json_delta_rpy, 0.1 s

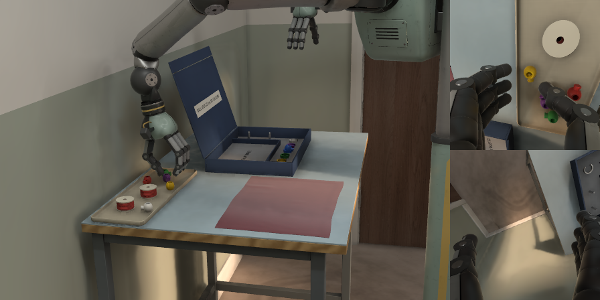R 515 -317 299, 0 0 -100, 0 100 0, 126, tips 0 -75 145, 23 74 147, 0 74 147, -23 74 147. L 495 455 61, -19 -7 -98, 94 27 -20, 36, tips 0 28 145, 23 -26 147, 0 -26 146, -23 -26 147. Base. Camera -499 1568 535, 57 -78 -28, -81 -58 -4

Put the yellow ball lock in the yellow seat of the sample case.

{}
